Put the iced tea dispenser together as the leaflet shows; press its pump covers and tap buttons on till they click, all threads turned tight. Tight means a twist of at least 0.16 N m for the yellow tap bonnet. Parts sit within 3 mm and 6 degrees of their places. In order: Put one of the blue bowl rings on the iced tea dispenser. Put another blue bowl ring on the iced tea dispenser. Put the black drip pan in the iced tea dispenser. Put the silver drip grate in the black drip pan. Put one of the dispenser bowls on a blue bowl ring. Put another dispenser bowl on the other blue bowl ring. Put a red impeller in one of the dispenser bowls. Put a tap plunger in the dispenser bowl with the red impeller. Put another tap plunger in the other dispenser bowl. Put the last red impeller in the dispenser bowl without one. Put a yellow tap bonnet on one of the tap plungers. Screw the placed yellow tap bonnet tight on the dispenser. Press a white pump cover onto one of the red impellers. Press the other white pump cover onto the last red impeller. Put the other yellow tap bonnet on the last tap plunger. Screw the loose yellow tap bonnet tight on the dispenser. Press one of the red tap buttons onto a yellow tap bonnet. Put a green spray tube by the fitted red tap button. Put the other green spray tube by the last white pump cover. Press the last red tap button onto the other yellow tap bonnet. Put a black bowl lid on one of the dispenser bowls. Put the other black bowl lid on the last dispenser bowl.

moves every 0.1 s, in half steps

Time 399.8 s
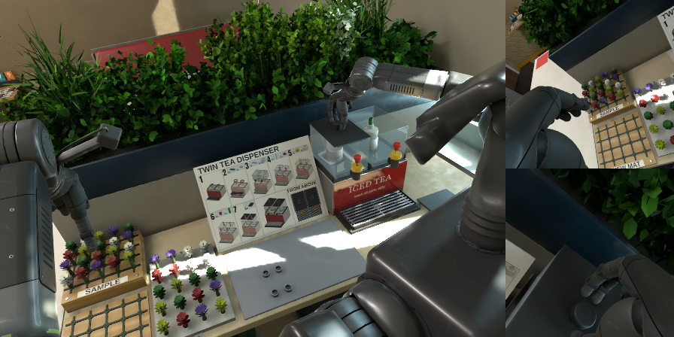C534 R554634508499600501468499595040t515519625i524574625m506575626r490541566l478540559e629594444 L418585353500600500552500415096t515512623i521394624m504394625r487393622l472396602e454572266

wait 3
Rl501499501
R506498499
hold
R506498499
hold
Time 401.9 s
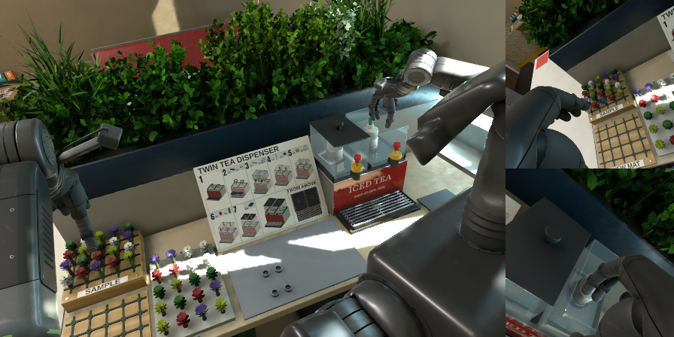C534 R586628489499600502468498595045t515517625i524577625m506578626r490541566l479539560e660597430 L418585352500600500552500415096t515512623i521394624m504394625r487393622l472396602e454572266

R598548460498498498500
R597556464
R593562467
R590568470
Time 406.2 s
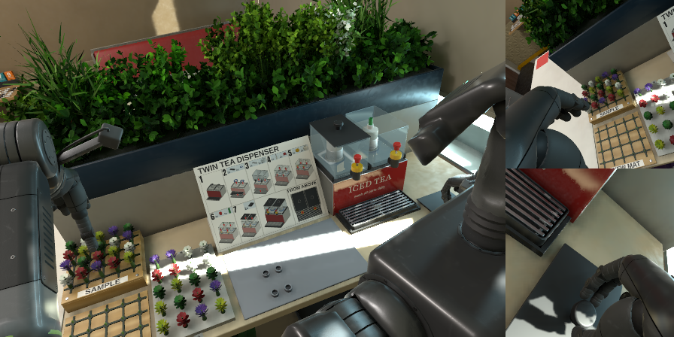C534 R645704471500600500467500594030t515524625i524570625m506569626r490541566l479539560e688610396 L418585352500600500552500415096t515512623i521394624m504394625r487393622l472396602e454572266

Rt500500499i500495500m500494500
Rt500499500i500495500m500499500
Rt500506498i499498499m500497498
Rt502519495i499495498m500493497r500500497l500501498
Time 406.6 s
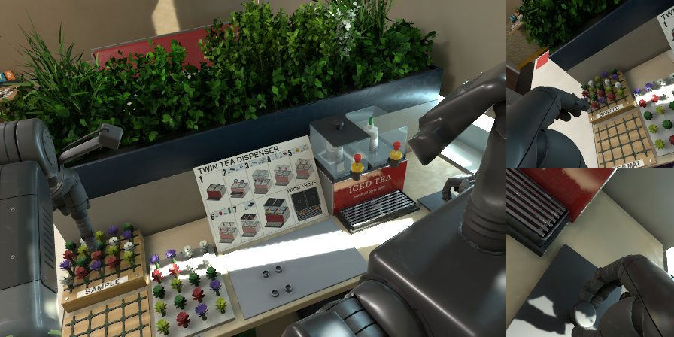C534 R645704471500600500467500594025t515525624i524566625m506565625r490541566l479539560e688610396 L418585352500600500552500415096t515512623i521394624m504394625r487393622l472396602e454572266

Rt503528491i498491497m500488495l501500497
Rt502521494i499491497m500490496r500500497l501500497
Rr500500497l501500497
Ri499490497r500500497e500492508
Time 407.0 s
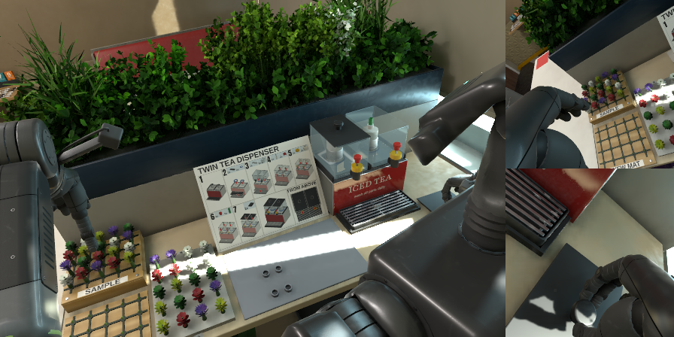C534 R645704471500600500467500594023t515528624i524566625m506565625r490541562l479539556e688610396 L418585352500600500552500415096t515512623i521394624m504394625r487393622l472396602e454572266

Rt502521494r500500497l500500498
Rm499489496r500500497l500500498
Rt502522493l500500498
Ri498489497r500501497l500501498
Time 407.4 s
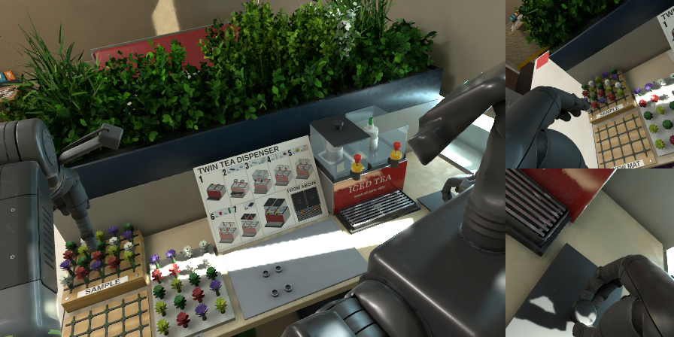C534 R645704472500600500467500594022t515528624i524566625m505565625r490540559l479539553e687609397 L418585352500600500552500415096t515512623i521394624m504394625r487393622l472396602e454572266

Rt502523492l500501498
Rm500488495
R498488502t502524492i498488497r499501498l500501499
R498470502
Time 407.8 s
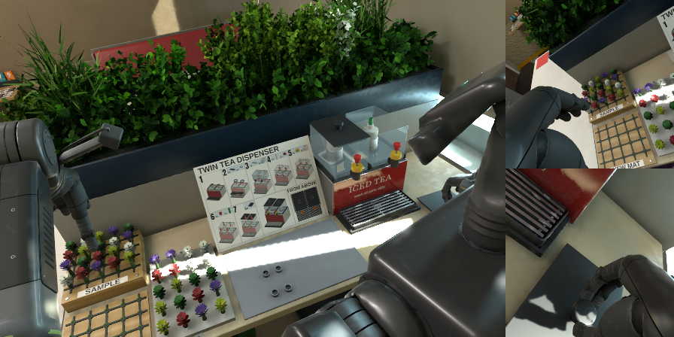C534 R645703472500600500467500594022t515528624i524567625m505565625r490541557l479541552e688609396 L418585352500600500552500415096t515512623i521394624m504394625r487393622l472396602e454572266

R502444508500500498500t502525492m500487495l500501499
R505420515t502525491i498487496r500501499
R505404525t502526491
R505394536500500498500t502527490i498486495m500486494
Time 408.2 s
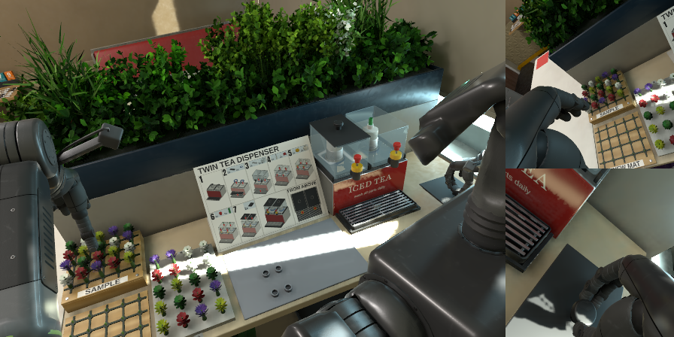C534 R646687475501600500467500594022t515528624i523567625m506565625r490543556l478542551e689607391 L418585352500600500552500415096t515512623i521394624m504394625r487393622l472396602e454572266

R505390544r500501500e501502496
R502392549497498496500e496506509
R496392552e491506524
R490392553
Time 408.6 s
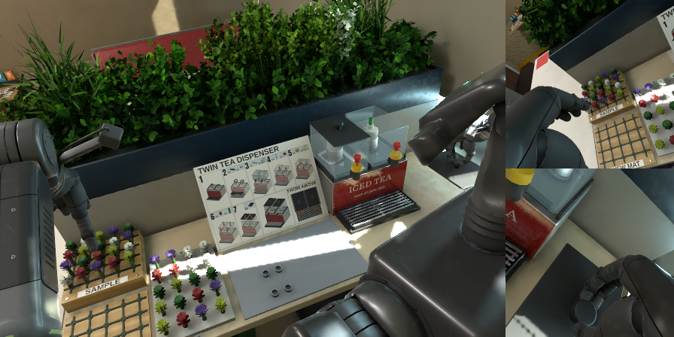C534 R647665484502600499466502594022t515528624i523566625m506565625r490543556l478542551e689607393 L418585352500600500552500415096t515512623i521394624m504394625r487393622l472396602e454572267

R486394554500500498500
R479396555
R471400557499500496500
R463402559
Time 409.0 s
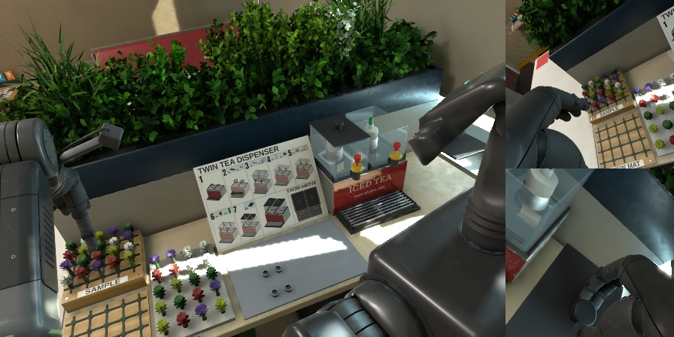C534 R642645495504600498466503594022t515528624i523566625m506565625r490543556l478542551e684607403 L418585352500600500552500415096t515512623i521394624m504394625r487393622l472396602e454572266

R452408557
R442412557500498498500
R432418555499498496500
R423426552e428474576
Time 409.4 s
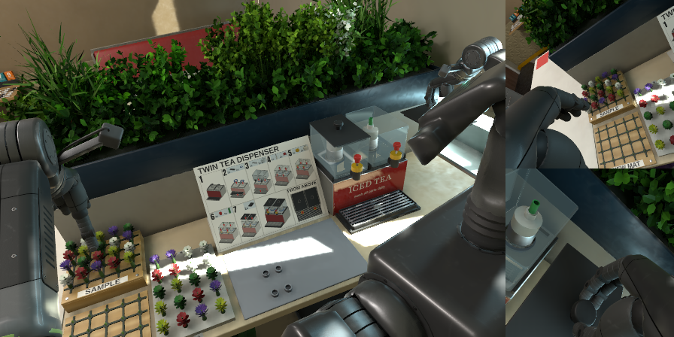C534 R633630505505600497465504594022t515528624i523566625m506565625r490543556l478542551e674604419 L418585352500600500552500415096t515512623i521394624m504394625r487393622l472396602e454572266

R412438548e426468568
R403448544502500498500
R396462540501500496500
R391474534
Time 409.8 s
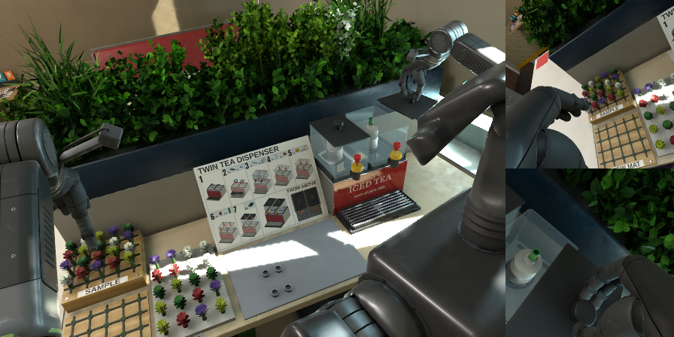C534 R612619515507600497465505594022t515528624i523566625m506565625r490543556l478542551e658598432 L418585353500600500552500415096t515512623i521394624m504394625r487393622l472396602e454572267

R389488527500498498500
R396504521
R411518514500500498500t501527490i499487496
R432528508
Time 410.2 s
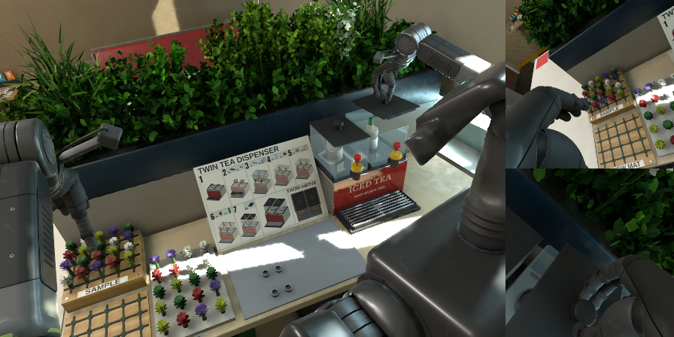C534 R592621520509600497464506593022t515528624i524566625m506565625r490543556l478542551e643596440 L418585353500600500552500415096t515512623i521394624m504394625r487393622l472396602e454572267

R458532502
R482532502
R496526499
R502512500
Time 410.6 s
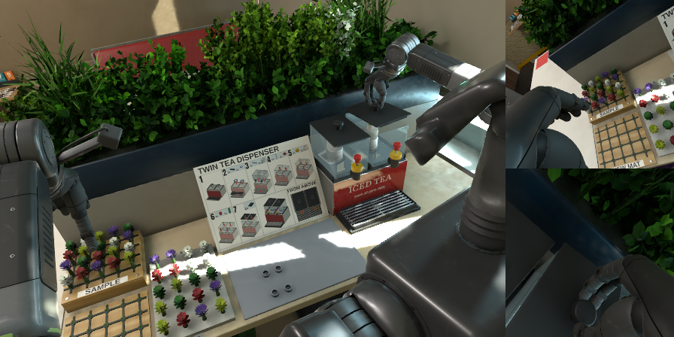C534 R588627520509600497465506593022t514528624i524566625m506565625r490543556l478542551e640599441 L418585353500600500552500415096t515512623i521394624m504394625r487393622l472396602e454572267

hold
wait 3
R502498498
R503498495
hold
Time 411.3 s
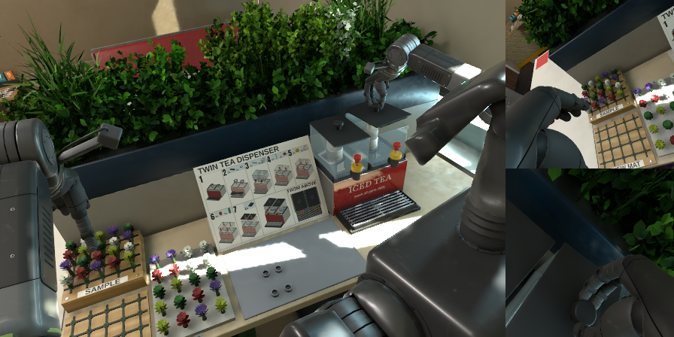C534 R588627520508600497465506593022t514528624i524566625m506565625r490543556l478542551e641599441 L418585353500600500552500415096t515512623i521394624m504394625r487393622l472396602e454572267

R504496497
hold
Rt503526491
hold
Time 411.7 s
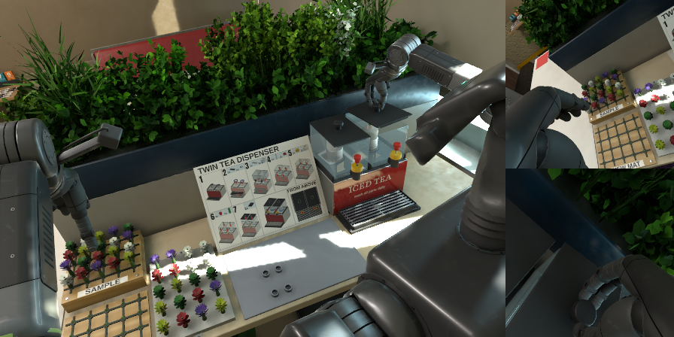C534 R588627520508600497465506593022t514528624i524566625m506565625r490543556l478542551e641599441 L418585353500600500552500415096t515512623i521394624m504394625r487393622l472396602e454572267

R500500498
R502504498502500498500
R502508498504502497500
R502512500
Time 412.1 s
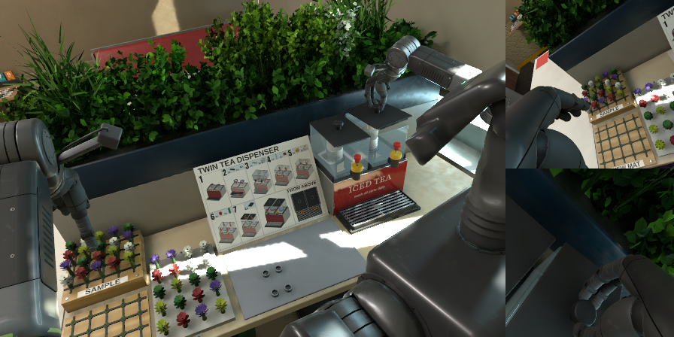C534 R588628520510600498465505594022t515528624i524566625m506565625r490543556l478542551e642599441 L418585353500600500552500415096t515512623i521394624m504394625r487393622l472396602e454572267

R500514500
R498510500e500496500
R494504501
R494500501
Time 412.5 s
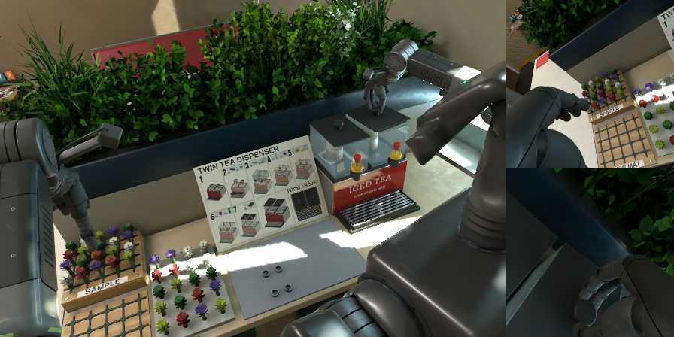C534 R588630520510600498465505594022t515528624i524566625m506565625r490543556l478542551e642599440 L418585353500600500552500415096t515512623i521394624m504394625r487393622l472396602e454572267

R496502501500500502500
R500502500
R502502500501500504500
R504502497501500504500
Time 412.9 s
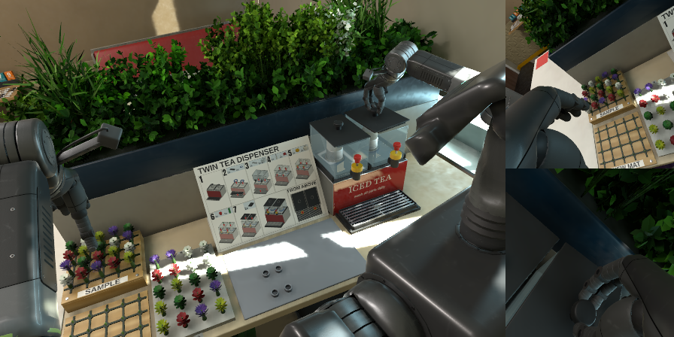C534 R587631520508600499465504594022t515528624i524566625m506565625r490543556l478542551e642600441 L418585353500600500552500415096t515512623i521394624m504394625r487393622l472396602e454572267

R504502497501500504500
R504502497501500504500
R504502499501500504500
R504502499501500504500
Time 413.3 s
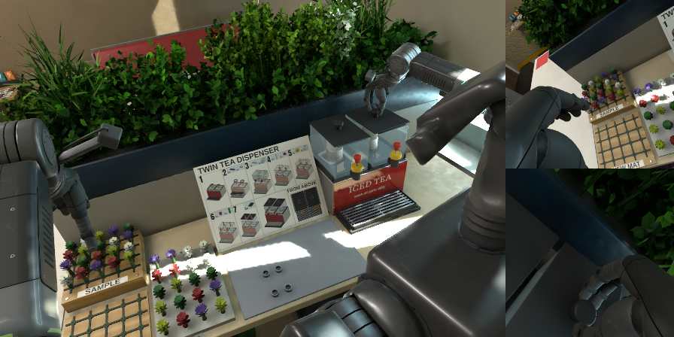C534 R588632520506600499465503594022t515528624i524566625m506565625r490543556l478542551e644601440 L418585353500600500552500415096t515512623i521394624m504394625r487393622l472396602e454572267

R502500500501500506500
R502502498
R504502497501500504500
R504502497501500504500
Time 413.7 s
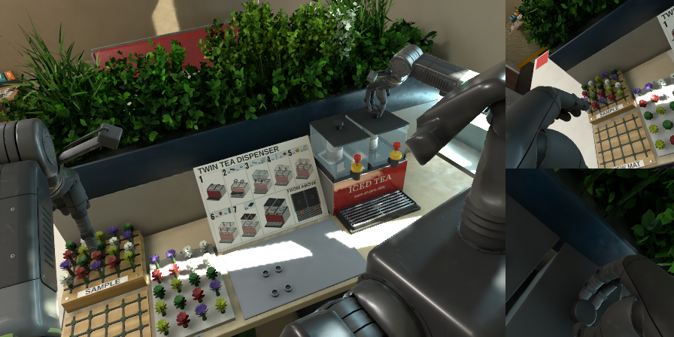C534 R588633520502600500465501594022t515528624i524566625m506565625r490543556l478542551e645602439 L418585353500600500552500415096t515512623i521394624m504394625r487393622l472396602e454572267

R504500499501500504500
R504502497
R504502497500500502500
hold
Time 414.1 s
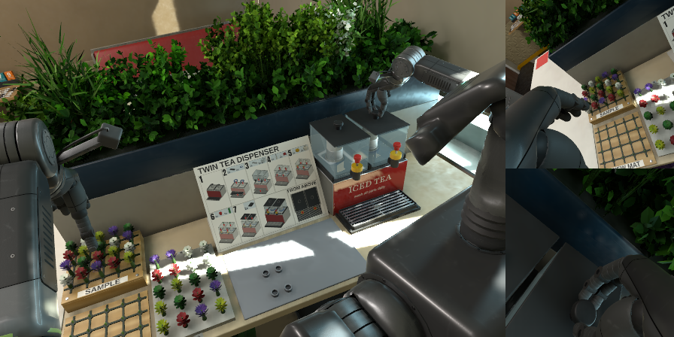C534 R589634520501600500465500594022t515528624i524566625m506565625r490543556l478542551e647602439 L418585353500600500552500415096t515512623i521394624m504394625r487393622l472396602e454572267

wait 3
Rt502517496i498492498m500491497
Rt500503500i500499500m500498500
Rt500499500i500501500m500501500
Rt500499500i500501500m500501500
Rt500499499i500502499m500502499
Rt500498500i500502500m500502500
Rt500492500i500508500m500508500r500498502l500499502
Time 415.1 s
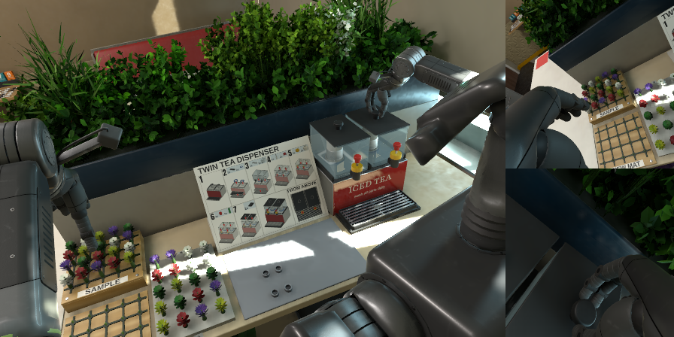C534 R589634520501600500465500594028t515525624i525569625m506568625r490543556l478542551e647602439 L418585353500600500552500415096t515512623i521394624m504394625r487393622l472396602e454572267

Rt500493500m500507500r500499504l500499503
Rt500495500i499504500r500498507l501498506
Rt500499500m500501500l500500504
Rr500500504l500500502
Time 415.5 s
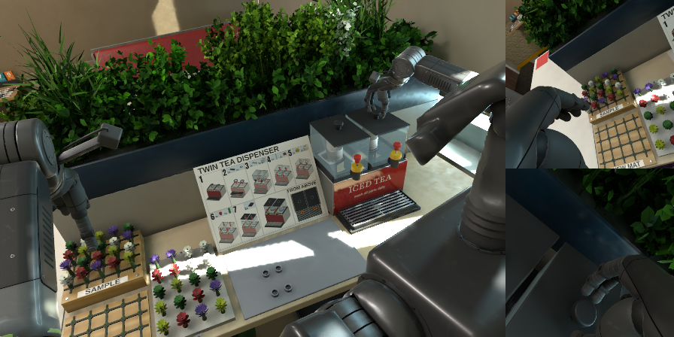C534 R589634520501600500465500594041t514519624i524575625m506575625r490541561l478540555e647602439 L418585353500600500552500415096t515512623i521394624m504394625r487393622l472396602e454572267

Rr500500502l500500502
Rr500500502
hold
Rr500500502l501500501
Rr500499501l501500501
hold
Rl500499501
R502484498
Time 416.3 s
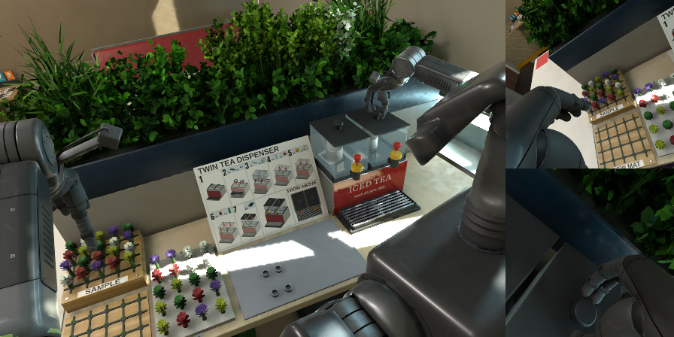C534 R589634520501600500465500594040t514519624i524575625m506574625r490540566l479539559e647602439 L418585353500600500552500415096t515512623i521394624m504394625r487393622l472396602e454572267

R502468498
R505454487
R509448474t501499500i500501500m500502500
R517452452t501493500i500507500m500508500
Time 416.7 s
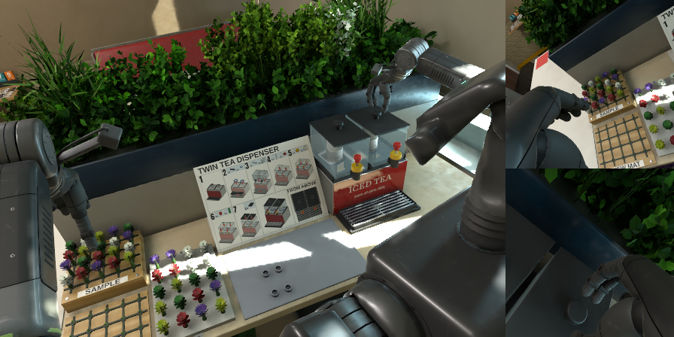C534 R590627517501600500465500594040t515519624i524575625m506575625r490540566l479539559e648600438 L418585353500600500552500415096t515512623i521394624m504394625r487393622l472396602e454572267

R524460436t500487500i500512500m500513500
R531468420t500487500i500513500m500513500
R533468412m500508500
R532470414
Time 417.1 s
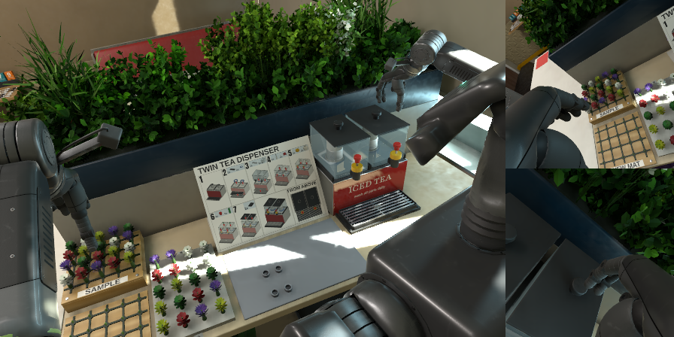C534 R595619503501600501465500594067t515506625i524588625m506589626r490540566l479539559e658600432 L418585353500600500552500415096t515512623i521394624m504394625r487393622l472396602e454572267

R527474423
R521480443
R514486460
R508492478
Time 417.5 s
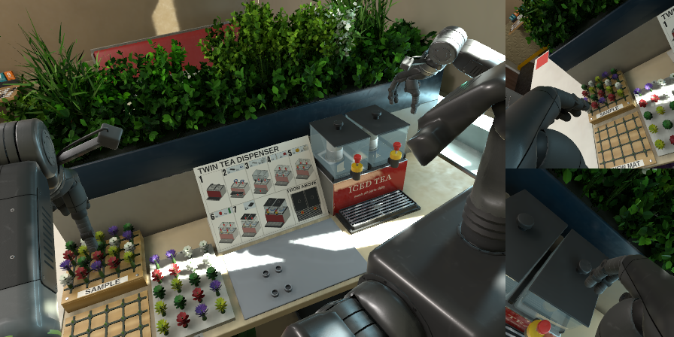C534 R599615490500600501465500594070t515504624i524589625m506589626r490540566l479539559e666601426 L418585352500600500552500415096t515512623i521394624m504394625r487393622l472396602e454572267

hold
hold
hold
hold
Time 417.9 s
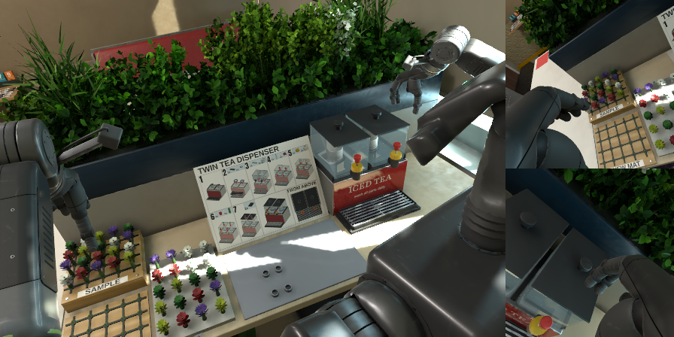C534 R600615489500600500465500594070t515504624i524589625m506589626r490540566l479539559e666601426 L418585352500600500552500415096t515512623i521394624m504394625r487393622l472396602e454572267

hold
R498500502
hold
hold
R498500500
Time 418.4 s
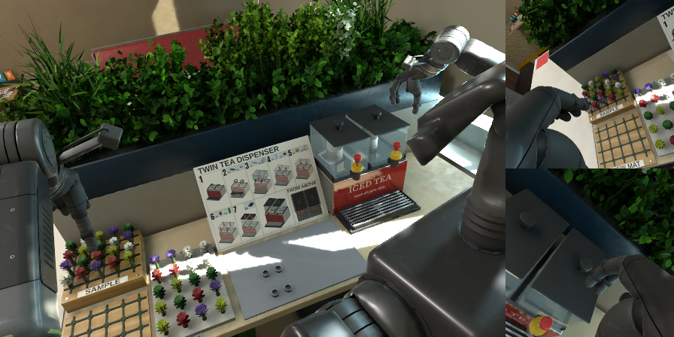C534 R600615489501600500465500594070t515504624i524589625m506589626r490540566l479539559e666601426 L418585352500600500552500415096t515512623i521394624m504394625r487393622l472396602e454572267

hold
hold
hold
hold
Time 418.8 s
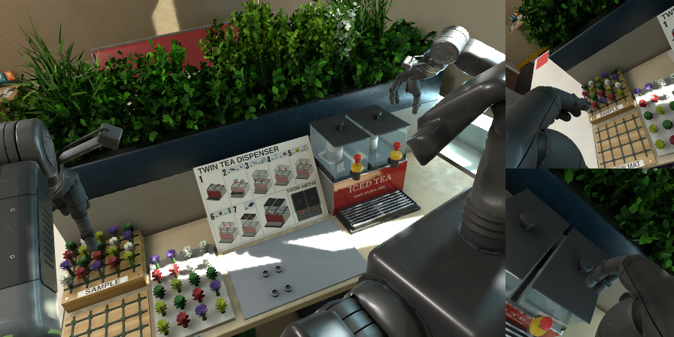C534 R599615489501600500465500594070t515504624i524589625m506589626r490540566l479539559e666601426 L418585352500600500552500415096t515512623i521394624m504394625r487393622l472396602e454572267

hold
hold
hold
hold
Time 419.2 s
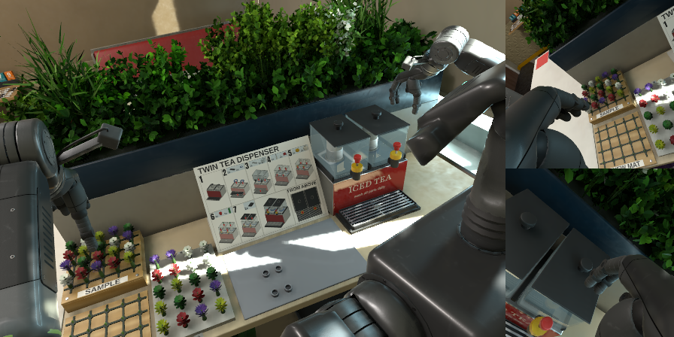C534 R599615489501600500465500594070t515504624i524589625m506589626r490540566l479539559e666601426 L418585352500600500552500415096t515512623i521394624m504394625r487393622l472396602e454572267

done
